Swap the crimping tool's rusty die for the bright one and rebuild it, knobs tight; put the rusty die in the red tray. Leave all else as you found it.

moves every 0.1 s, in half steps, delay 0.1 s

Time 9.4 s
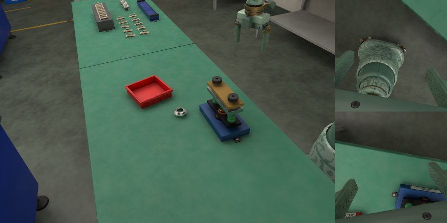C538 R570625496501600500567500425110e598535552 L621617402500600500433500575110e677556357

hold
B501499499
B503498498
R500500500 L500500500 B506496495
B509495492
B512493489
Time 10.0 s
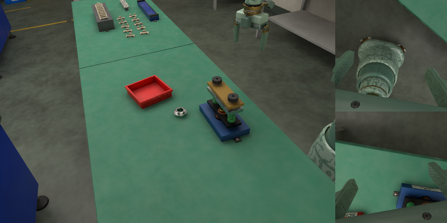C538 R568625497501600500566500425110e597535553 L618617403500600500435500576110e673556356

B515490487
B517488485
B520487483
B522486481
B524484479
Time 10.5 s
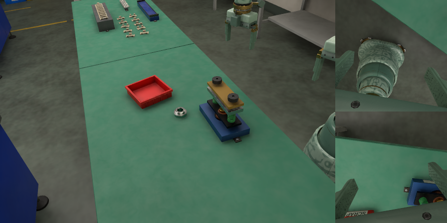C538 R560625503501600500562500421110e592535557 L605617406500600500438500579110e660556357

B526483478
B528482476
B528481475
B529480474
B530480474
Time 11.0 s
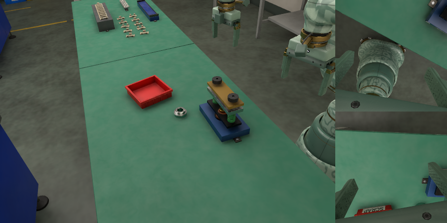C538 R545625514501600500554500416110e582535565 L581617413500600500446500584110e629556359

B531480473
B530480473
B531479473
B530480473
B529481474
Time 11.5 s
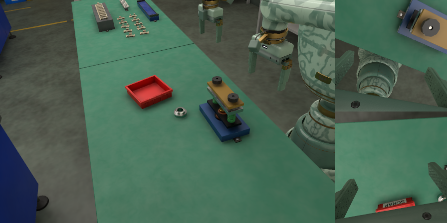C538 R533625525501600500546500411110e575535572 L559617422500600500454500589110e605556363

B528481476
B527482477
B525484479
B523485480
B520487482
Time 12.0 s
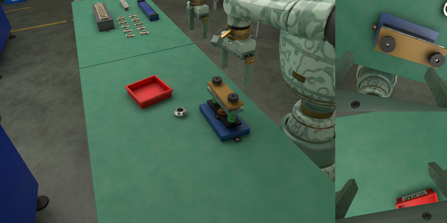C538 R520625538501600500538500408110e566535582 L537617433500600500462500592110e575556371

B518488484
B516490486
B513492489
B510494491
B507495494
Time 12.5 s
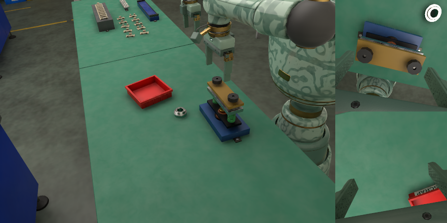C538 R515625545501600500534500406110e563535587 L527617439500600500466500594110e562556376

hold
hold
hold
hold
hold
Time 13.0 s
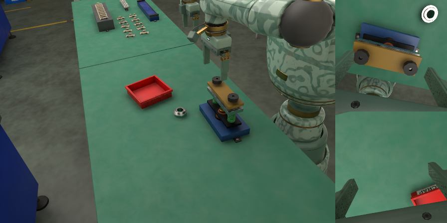C538 R515625546501600500533500406110e562535588 L526617440500600500467500594110e560556377

hold
E507503
E529514
E559528
E582539
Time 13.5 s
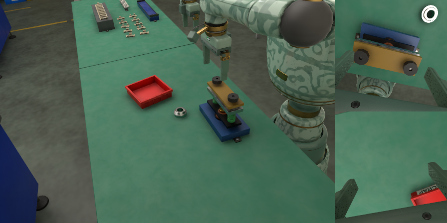C538 R514625546501600500533500406110e562535588 L526617440500600500467500594110e561556377

E585540
E564530
hold
hold
hold
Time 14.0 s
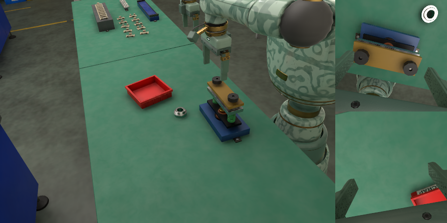C538 R514625546501600500533500406110e562535588 L526617440500600500467500594110e561556377

hold
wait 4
R502500500498502500500
R504502501496504499500
R506502499496508499500e510516512
R506504499494510499500e513526517
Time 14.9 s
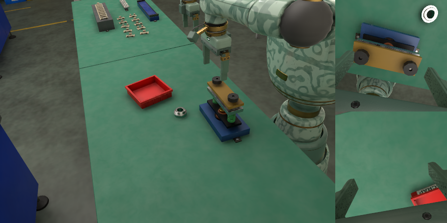C538 R515625546501600498531498405110e563536589 L526617440500600500467500594110e561556377

R507506495492512500500e516530520
R510510492488512498500e516534520
R511512486486514497500e515540519
R510514480484514497500e513548519
R510514469485512495500e507554518
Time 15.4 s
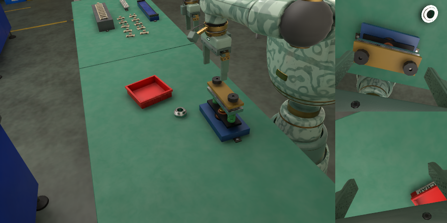C538 R517628544502599489520489403110e567546594 L526617440500600500467500594110e561556377

R510516459483510495500e501560515
R510516451483508493500e492562509
R507512442483506493500e487562505
R507508436485502493500e474560497
R504504427487498493500e465552491
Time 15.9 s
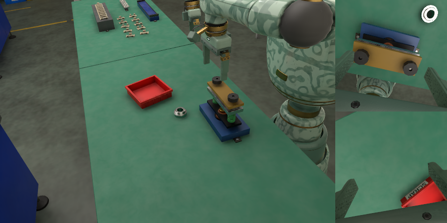C538 R519631532506596474512473404110e564562596 L526617440500600500467500594110e561556377

R505500425489496494500
R503494423491494494500
R505490425495490495500e446538473
R504486431498488498500e441510468
R500482437502486500500e440494464
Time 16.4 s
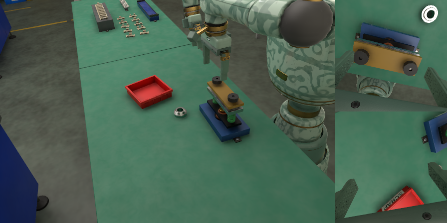C538 R520631513513594468516466407110e552571590 L526617440500600500467500594110e561556377

R501478443507486504500e440486462
R501478453511488504500e445480460
R498478467513490507500e453474460
R495476475515490507500e458464465
R493476482516492509500e464458466
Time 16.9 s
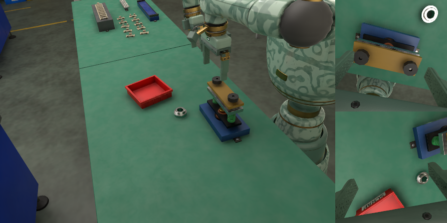C538 R520625501513597478527475407110e538565579 L526617440500600500467500594110e561556377

R492478490518494510500e470454467
R491478496516496509500e477456471
R491480502516498509500e482460476
R489480504515498509500e488462479 Le500498500
R491482504513500509500e491468482
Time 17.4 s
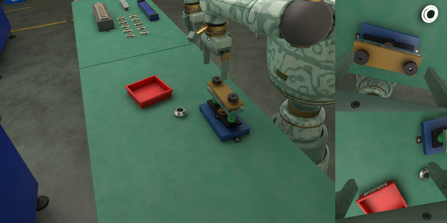C538 R517620499505600493532492406110e532554572 L526617440500600500467500594110e561555377

R493488505509500506500e495474485
R495490503507500505500e498476491
R497494504
R500496502502500502500
hold
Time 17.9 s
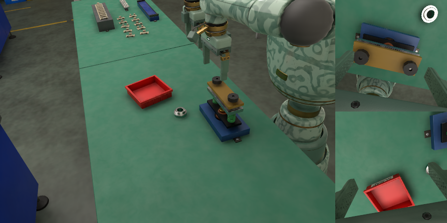C538 R515618500500600500532500405110e532550570 L526617440500600500467500594110e561555377

hold
R500504500500508500460 L505502495500506500460
R500508500500516500460 L511506488500514500460
R500514498500526500460 L518510481500522500460
R502518498500534500472 L523514476500528500500
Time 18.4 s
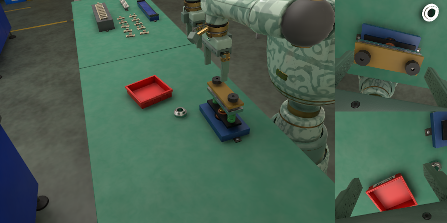C538 R515618501500600500527500404080e532550570 L527617439500600500471500596110e561555375

R502522500500540500500 L524516472500534500500
R502520500500538500500 L524516470500534498472
R502518500500532500500 L526514471500534498500
R500512500500526500500 L526516471500534500500
R500508500500516500500 L526516473500534500500
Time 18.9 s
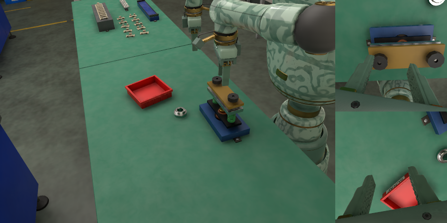C538 R515624500500600500496500400052e531554570 L533621432500600500499500600052e565556368

R500504500500510500500 L524514474500534500500e515510476
L519512477500526500500e515510476
L514508482500518500500
L510504490498512500500
L505502495
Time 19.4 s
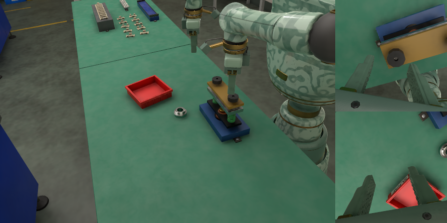C538 R515625500500600500487500401052e530555570 L538625425500600500526500597052e569557361

R502500500 L502500498500502500500
hold
hold
hold
L504516509500502500500
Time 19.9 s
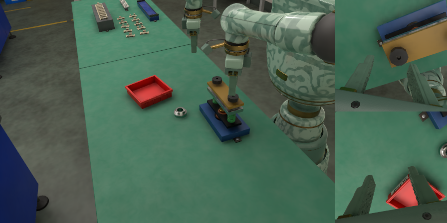C538 R515625500500600500487500401052e530555570 L539625425500600500528500596052e570557361

L509534516500504500500
L511542518500504500500
L509542514500504500500
L504540509
L502534502
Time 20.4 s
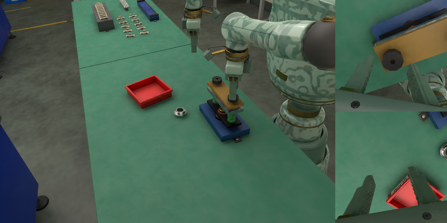C538 R515625500500600500487500401052e530555570 L540634428500600500531500595052e567563364

L502522500
L502512500500500500460
L502504500500500500460
L500500500500502500460
L502498500500502500490
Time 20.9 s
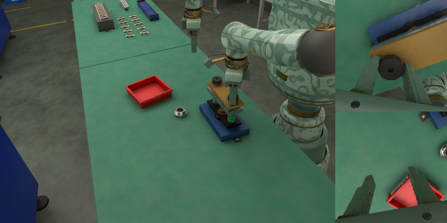C538 R515625500500600500487500401052e530555570 L540639428500600500531500595035e567565364

L502498500500502500490
L502498500500502500490
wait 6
L504496501
hold
hold
R502498500500532500500 L504496503500472500500
R502498500500568500500 L502496502500442500500
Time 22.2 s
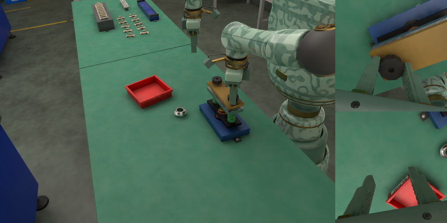C538 R515625500500600500485500401052e530555570 L540639428500600500530500595035e567565364

R502498500500596500500 L502496502500410500500
R502498500500608500500 L502496500500392500500
R502500500500614500500 L502496500498384500500e505534495
R502500500500616500500 L502496500498382500500
R502500500500616500500e501506504 L502496500498384500500
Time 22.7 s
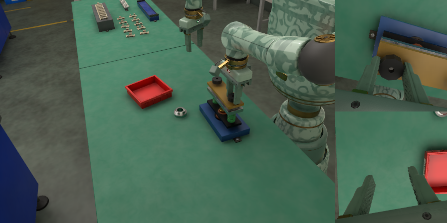C538 R515625500500600500418501442052e530558570 L540639429500600500456500590035e568571363

R502498500500616500500 L502496500498384500500
R502498500500616500500 L502496500498382500500
R502500500500616500500 L502496500498384500500e506536501
R502500502500618500500 L504496501498384500500
R502498500500616502500 L504496501500384500500
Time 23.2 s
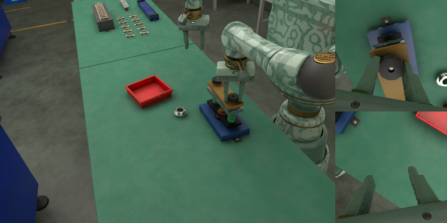C538 R515625500501600500414500551052e530561571 L540639429500600500400500496035e570582363

R502498500500616500500 L504496501500382500500
R502498500500616500500 L504496501500384500500e507538505
R502500500500618500500 L504496501500384500500
R502500498500616500500e500508500 L504496501500384500500e502510502
R502498500500616500500 L504496501500384498500e498494502
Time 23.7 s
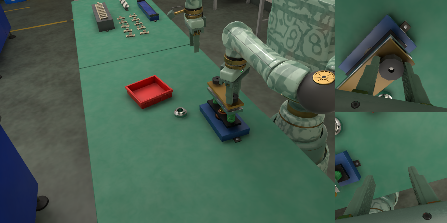C538 R515625500500600500501500600052e530565571 L540639429500600500453500412035e571589363

R504498501500616500500 L504496501500382498500e498498502
R504500501500616500500 L504496501498382500500e500502502
R502498500500614500500 L504496501500386500500e500500502
R502498500500604500500 L506496501500384498500e498494500
R502500500500584500500 L504496503498384498500e496494501
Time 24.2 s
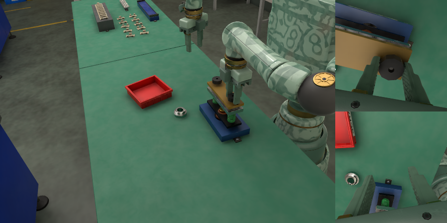C538 R515625500500600500587500550052e530568571 L540639428500600500554500416035e571589363

R502500500500550500500 L504496503500386498500e500500502
L504496503500384498500e500500502
L504496503500384498500e498496502
L504494503500388498500
L504494503500400498500
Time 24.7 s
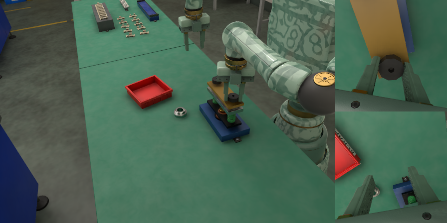C538 R515625500500600500598500522052e530569571 L540639428500600500600500504035e572590363

R502498500500500500500 L504494503500422500500
L504494503500456498500
L502494502500484498500
hold
hold
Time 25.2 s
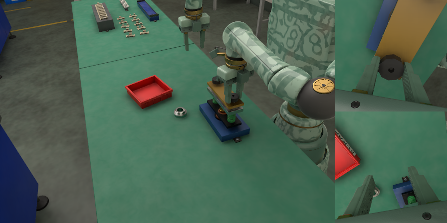C538 R515625500500600500598500522052e530569571 L540639428500600500587500549035e572593364

hold
hold
R502498502
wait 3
L502496502500548500510
L502496502500594500500
L502498500500614498500
L502500498500616498500
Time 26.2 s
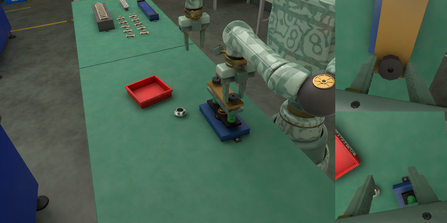C538 R515625501500600500598500522052e531569571 L540638429500600500600500509045e571588363

L502498498500618498500
L502498500500616500500
L500498500502616500500
L500500500502614500500
L502500498500614500500
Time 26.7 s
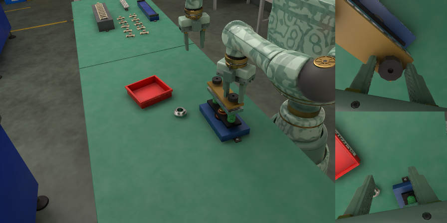C538 R515625501500600500598500522052e531569571 L540638429500600500557500418045e569578362

L502500500500616500500
L502498500500618498500
L502498500502614498500
L500498500502614500500
L500498498502616500500
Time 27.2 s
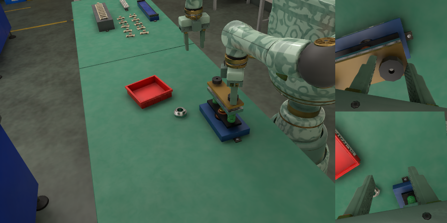C538 R515625501500600500598500522052e531569571 L541638429501600500468500405045e568570363

L502498500500616500500
L502500500500614500500
L502500500502616500500
L500498498502618498500
L500498500500616500500
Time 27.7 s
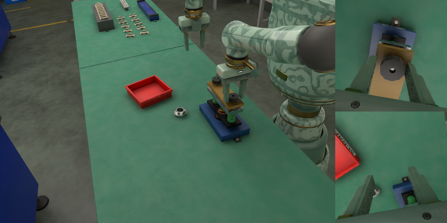C538 R515625501500600500598500522052e531569571 L541638429500600500402500481045e567562364

L500498500500616500500
L502500500500616500500
L500500500502616498500
L502500500502616498500
L502498500500616500500
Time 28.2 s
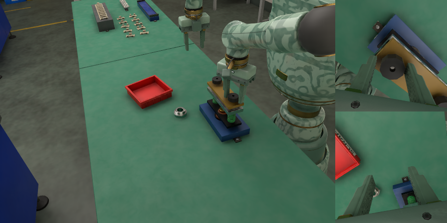C538 R515625501500600500598500522052e531569571 L540638429501600500442500581045e566555367

L502498500500618500500
L500498500500612500500
L500498498502588500500
L500500498502560500500
L502500498500536500500
